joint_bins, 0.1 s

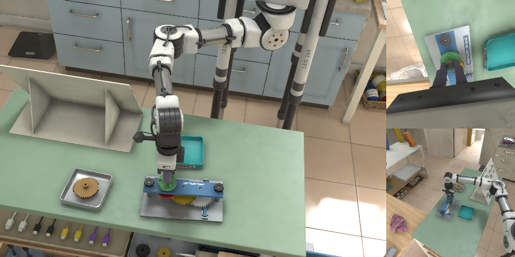R joints 63 93 -88 84 92 -92 -79, 783 -212 974, 0 -1 -100, -99 -17 0, 19. Torso joints 682. Base. Camera 1568 -24 2008, -69 -11 -72, -22 97 6

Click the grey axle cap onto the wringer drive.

128 127 127 129 127 129 128 0 128 128 128 128
